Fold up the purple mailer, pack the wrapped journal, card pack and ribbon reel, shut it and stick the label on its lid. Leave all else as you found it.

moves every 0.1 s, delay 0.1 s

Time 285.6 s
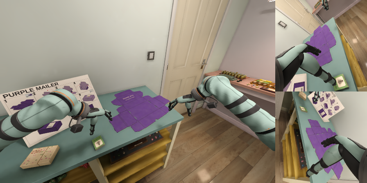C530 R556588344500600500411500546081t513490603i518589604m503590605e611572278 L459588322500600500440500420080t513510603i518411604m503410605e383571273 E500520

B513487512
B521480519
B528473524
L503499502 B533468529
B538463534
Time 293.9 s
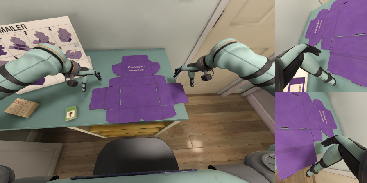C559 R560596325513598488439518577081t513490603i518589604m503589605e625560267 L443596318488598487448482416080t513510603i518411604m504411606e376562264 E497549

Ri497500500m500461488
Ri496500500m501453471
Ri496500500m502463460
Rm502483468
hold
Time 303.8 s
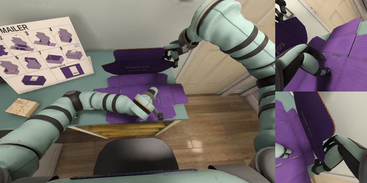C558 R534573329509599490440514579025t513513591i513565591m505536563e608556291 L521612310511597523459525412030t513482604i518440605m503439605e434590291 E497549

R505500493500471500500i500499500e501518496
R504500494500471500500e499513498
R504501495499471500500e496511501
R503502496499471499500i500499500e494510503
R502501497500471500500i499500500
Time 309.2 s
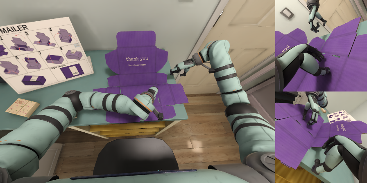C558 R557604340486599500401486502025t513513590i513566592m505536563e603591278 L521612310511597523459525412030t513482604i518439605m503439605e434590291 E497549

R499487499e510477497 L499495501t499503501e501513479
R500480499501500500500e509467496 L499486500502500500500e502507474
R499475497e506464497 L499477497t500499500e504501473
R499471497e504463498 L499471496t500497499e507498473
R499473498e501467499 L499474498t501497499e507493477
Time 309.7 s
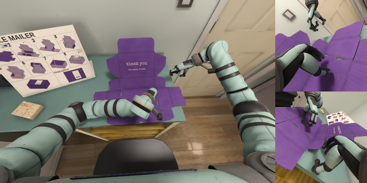C557 R556603344486599501401486502025t513513590i513566592m505536563e608582280 L520613314511597524459526413032t512485605i518439605m503439605e436602281 E497549

R499478500e499472499 L499479500e504488482
R499481500e498474499 L499480500e503487484
R499481500e498475498 L499480500e504487485
R499480499e498476499 L499480499e504487485
R499480498e497477499 L499480498e505487485
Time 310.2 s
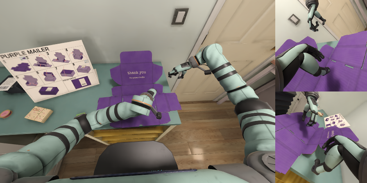C554 R556605350486599501401486502025t513513590i513566592m505536563e607580285 L520615320511597524459526413030t513482604i518439605m503439605e439608278 E497549

R499480498e497476499 L499480499e506486485
R499480499e497475500 L499481499e506486485
R499480500e497476500 L499481499e507487484
R499481500e497477500 L499480499e510489481
R499484499e497478499 L499483500e510489480
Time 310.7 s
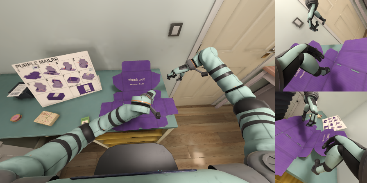C552 R556606355486599501401486502025t513513590i513566592m505536563e606579289 L520616325511597524459526413030t513482604i518439605m503439605e443614273 E497549

R499489498e497482499 L499489499e509491480
R499495499 Le510499482
L499499499
hold
hold
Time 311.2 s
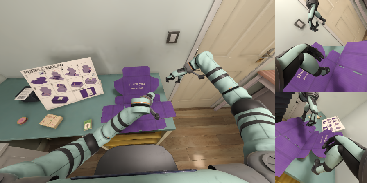C551 R556610357486599501401486502025t513513590i513566592m505536563e605581291 L520620327511597524459526413030t513482604i518439605m503439605e446619269 E497549

hold
R499512500498504499500 L488509502498507502500t500504500i500496500m500497500e476494513
R499526501497507499500 L477521506496514504500t500509500i500491500m500491500e452486525
R498531503497508499500 L473524510495516504500t500512500i500488500m500488500e450483523
R498531504497508499500 L472524511494516504500e459484515
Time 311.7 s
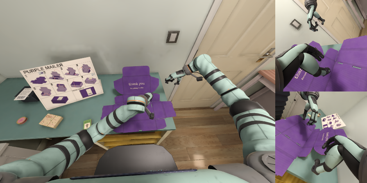C551 R555618358487599498401487509025t513513590i513566592m505536563e603585290 L513626329509598519447521418040t513487604i518434605m503434605e430614276 E497549

R499531504497508499500 L473525509495516504500t500506500e464484510
R500530503497508498500 L474525508495516504500i500498500e469484509
R500530502497508498500 L474524508495516504500
R499531503497508498500 L474524509495516504500
R499531504497508498500 L474524510495516504500
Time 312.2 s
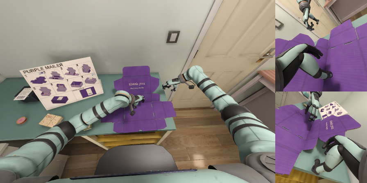C551 R556636360489599493404491525025t513513590i513566592m505536563e598592289 L499641334505600507423508437055t513495604i518427605m503427605e414606280 E497549

R499531504498508499500 L475525509495516504500
R499531503498508499500 L482528506497511503500
R500528502497507498500 L490529502499506502500
R500516501498505499500 L496518500
L497508498
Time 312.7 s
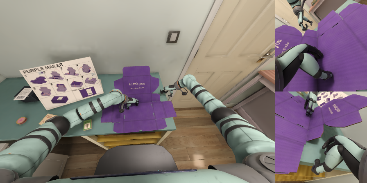C551 R556654362490599489408495539025t513513590i513566592m505536563e592596290 L490655338501600500411501454056t513496604i518426605m503427605e413603282 E497549

Lm500499501
L498508499
Lt499499501
hold
hold
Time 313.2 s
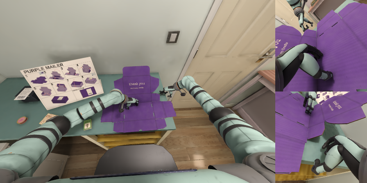C551 R556654363489599489408495540025t513513590i513566592m505536563e591597291 L490655339501600500411501454056t513496604i518426605m503427605e413603283 E497549

R499497501
Lm501498501
R499498500
Lt498498500
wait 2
Re492507498
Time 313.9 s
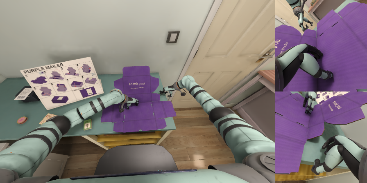C551 R556654363489599489408495540025t513513590i513566592m505536563e591596291 L490654339500600500411500454056t514495605i518426605m504427605e413603283 E497549

Re486513497 Lt497498500m500498502
Re485513497 Lm500497502
Re485511498
Re488508499
hold
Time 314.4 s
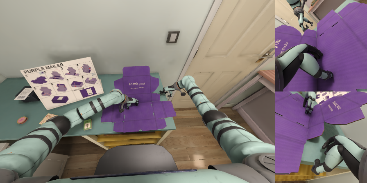C551 R556654363489599489408494539025t513513590i513566592m505536563e584603290 L490655339501600501411501454056t513495605i518426605m503427605e413603283 E497549

Lt497498500
hold
hold
R488499499 Lt496498500
R477499498
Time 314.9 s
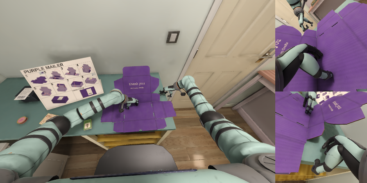C551 R554654363489599489408495540025t513513590i513566592m505536563e583603290 L490654339501600501411501454056t513495604i518427605m503427605e413603283 E497549

R474498498 Lt496497500m500496501
R476498497501500499500
R485494490504502498500
R496489483507505497500
R501488479508506497500 Lm500496502
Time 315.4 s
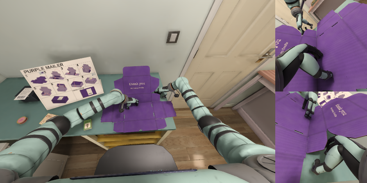C551 R545651359493600495410495543025t513513590i513566592m505536563e584609282 L490654339501600500411501454056t513495604i518427605m503426605e413603283 E497549

R500489479507507497500
R498490478504510498500i500499500 Lt496498500
R494491477501513500500e504513472
R489492479500514500500m501501500e498513476
R485492482500514500500e495511480 L498509499499501501500t495497500
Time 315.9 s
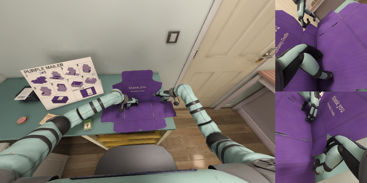C551 R542646347496600504421495561025t513513590i513565592m505536563e588617267 L490655339501600501411501454056t513495604i518427605m503427605e412603283 E497549

R480493485500514500500i500500499e489511485
R476494489499514500500
R474496494499513500500m499500500
R474498498500513500500 Lt497498500
R476500502500512500500i500502500
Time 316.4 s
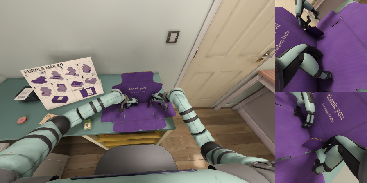C551 R530644342497600504440495580025t513513590i513564591m505537563e579622261 L490654339501600501411501454054t511494604i518427605m503427605e413603284 E497549

R480502501500509500500 Lt498499500m501495501
R492502486500505500500
R505501470i500501501 Lt499500500
R520500472
R530498483e519499479 Lt500501500
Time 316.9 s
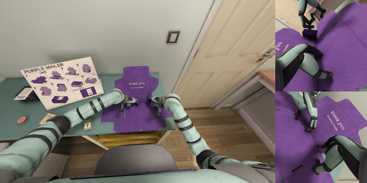C551 R530644332497600505448494585026t513513590i513566591m505537563e578625251 L490654339500600500411501454054t511493604i518427605m504426605e413602284 E497549

R532497493i500499500
R526497496 Lt501502500
R507499483501500500500 Lm500496502
R488502467502500501500 Lt502502501
R479503461502500501500
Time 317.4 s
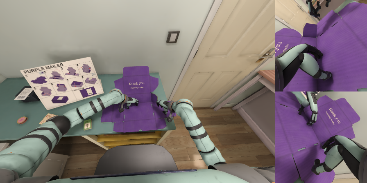C551 R537644322496600507448492585025t513513590i513565592m505537563e583625239 L490654339501600501411501455054t511494604i518427605m504427605e413602284 E497549

R476504462502501501500
R472508467501502501500 Lt502502500
R468511472500504501500 Lt503503500
R465514478499506500500e480502481
R462516481499507500500e490501495 Lt504503500m499495501
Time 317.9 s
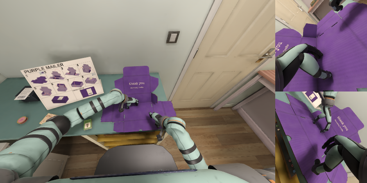C551 R521649305496599509453490588025t513513590i513565592m505537563e573626222 L490654339501600501411501455054t511493605i518427605m504426605e413602284 E497549

R462516482499507500500e495501503 Lt504504500
R465516484499506500500e495502506
R479515491499504500500e498501506 Lt505504500
R493513499 Lt505505500
R499508505
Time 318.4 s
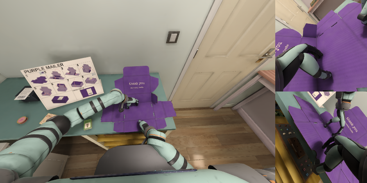C551 R507658298497600508462491592025t513513590i513565592m505537563e571627224 L490655339500600501411501455054t511494604i518427605m504426605e413602284 E497549

R500503507 Lt506505500
R501501508
R500500508 Lt506506500
R500497506t501500500i499503501 Lt506505500
R500494505
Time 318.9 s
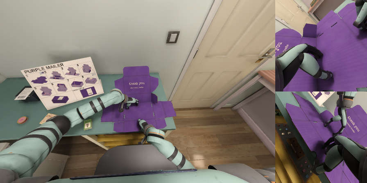C551 R507659301497600508462491592026t514512590i513565591m505537563e571627227 L490655339500600501411501455056t514496604i518427605m503426605e413602284 E497549

R500491505t500501500i500501500e501501506 Lt504504500
R500488506501500500500t500502500e504501509 Lt503503500
R500485507504500502500t499503499i500499500 Lt502502500
R499481509507500503500
R499480511508500503500t498505498 Lt501502500
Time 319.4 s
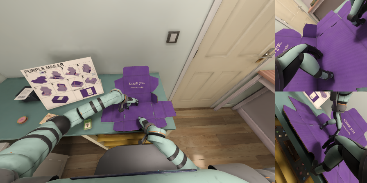C551 R507652303494599514462485591029t515510592i513566591m505537563e572627229 L490654339501600501411501455057t515497604i518427605m503426605e413602284 E497549

R499481513508500503500t498506497 Lt501501500
R498484515505500503500t498507497 Lt501501500
R498486517503500501500t498507497 Lt501501500m501496501
R498489518 Lt501501500
R498492516t498505498 Lm502497502
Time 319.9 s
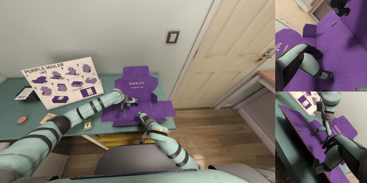C550 R506643309491597522462476590025t514514590i513565591m505537563e571628233 L490655340500600501411501454057t514496604i518427605m502425605e413603285 E497549

R500492505 Lt500501500
R501495491t499502499
R503517474498500500500e513495477 Lt499500501m501497502
R504538464497500499500t501498501e520492470 Lt498499501
R503528475498500499500t501497502
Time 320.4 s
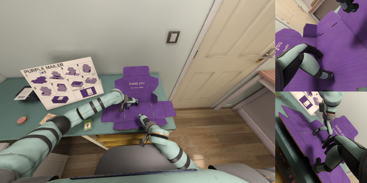C551 R507650300492598520462478590022t513517589i513565591m505537563e576626225 L490655339501600501411501454057t515496605i518427605m504426605e413603284 E497549

R501509491t501496502 Lt497500500i500501500m500498501
Rt500498501 Lt498495500i500504500m500502500
Lt499488499i500508500m500504499
Lt499483499i500510500m500506500
Lt499485499i500507500
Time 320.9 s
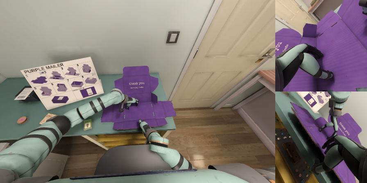C551 R507652298492598520462479590025t514513590i513565591m505537563e577626223 L490655339500600500411500454054t514495605i518429605m503428605e413602284 E497549

R501500502 Lt499488499i500505500m500502500
Lt499494500i500502500
Lt499497500i500501500m501499500
R500500501 Lt499500500i500499500
Lt499501500
Lt499502500i500499500m500499500
R502500505 Li500498500
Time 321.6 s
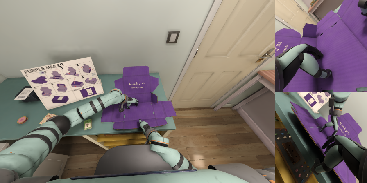C551 R507653298492598520462479590025t514513590i513565591m505537563e577626223 L490655339500600500411500455048t514490604i518430605m504429605e413602284 E497549

R506503514500499500500 Lt499503500m500498500
R506503519 Lm500498501
R502501520 L499508499
R500496515 Lt499503501
R500489508
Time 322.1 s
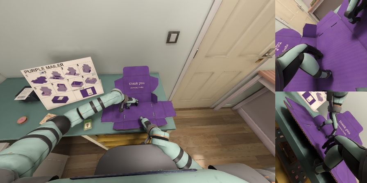C551 R509654305492598519461479590025t514513590i513565591m505537563e578626230 L490655339501600500411500455049t513491604i517430605m503429605e413602284 E497549

R499485505
R499483508502500501500t499500500
R499484512503500502500 Lt499504500i500498500
R498486514
R498489515
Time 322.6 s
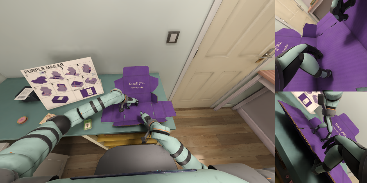C551 R509646310490597522462476589026t514512591i513565591m505537563e576627234 L490655339500600500411500455049t514490604i517429605m503429605e413602284 E497549

R498491516e496501517
R498492517501496500500
R497494516502490501500t499502499
R496497516503483502500
R498498517504478502500t499503498
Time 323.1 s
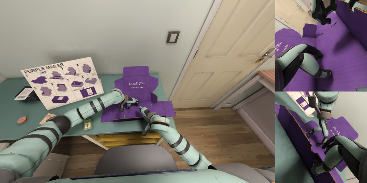C551 R507643318487596523453473584027t514512591i513565591m505537563e581625246 L490655339500600500411500455049t513490604i517429605m503428605e413602284 E497549

R500500517503476502500
R503503517501475501500
R506506517500477500500t497502499
R507507516499480500500
R506508514499486500500
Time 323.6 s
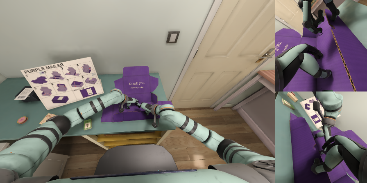C551 R508644326475595519423469555024t515514590i513565591m505537563e599609269 L490655339500600500411500455049t513491604i517429605m503429605e413602284 E497549

R504508511499493500500
R502506507500497500500
hold
R504499497499501500500t496499500
R510492488499504499500
